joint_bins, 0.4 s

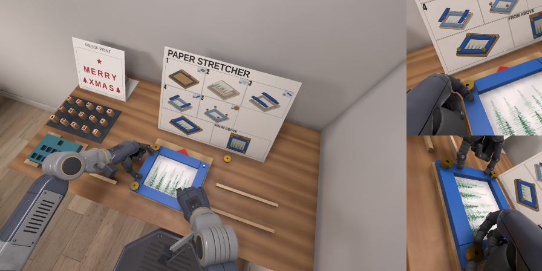R joints -42 -18 17 106 20 -54 -24, 333 -54 833, 0 1 -100, 70 71 0, 15, tips 17 26 107, 19 68 107, 6 44 69, -10 42 62, -21 41 56. L joints 3 -11 2 100 31 -55 -9, 412 128 846, -1 -42 -91, -100 3 0, 46, tips 18 -5 124, 15 -88 124, 7 -43 74, -10 -40 66, -21 -39 59. Torso joints 686. Base. Camera 261 -104 1470, 45 12 -88, 33 -94 4

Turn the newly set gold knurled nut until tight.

128 128 128 128 128 128 128 21 120 132 128 135 123 128 128 128 128 128 128 128 128 128 128 128 128 128 128 128 128 128 140 127 129 128 128 128 128 128 128 128 128 128 128 128 128 128 128 128 128 128
